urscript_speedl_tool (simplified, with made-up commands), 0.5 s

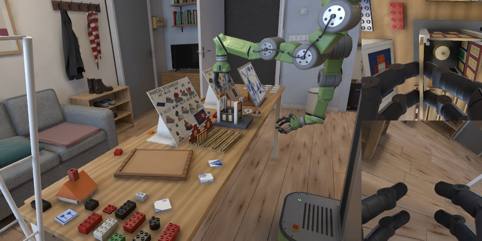R 634 642 1552, -67 42 62, 36 -55 76, 29, tips 18 -23 147, 18 22 147, -18 22 147, -18 -22 147. L 217 310 1382, 0 100 0, 87 0 -49, 0, tips 18 6 146, 18 -8 146, -18 -7 146, -18 7 146. Base. Camera 1278, -2 34 94, 100 7 0

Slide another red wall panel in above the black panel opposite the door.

right: speedl(in_tool([0.000, 0.000, 0.000, 0.00, 0.00, 0.00]), a=5)
right: rq_move(195)
right: set_thumb([0.000, 0.000, 0.000])
right: set_index([0.000, 0.000, 0.000])
right: set_middle([0.000, 0.000, 0.000])
right: set_ring([0.000, 0.000, 0.000])
left: speedl(in_tool([-0.012, 0.003, 0.006, 0.00, 0.00, 0.02]), a=5)
left: rq_move(255)
left: set_thumb([0.000, 0.000, 0.000])
left: set_index([0.000, 0.000, 0.000])
left: set_middle([0.000, -0.003, 0.003])
left: set_ring([0.000, 0.000, 0.000])
set_base([0.000, 0.000, 0.000])
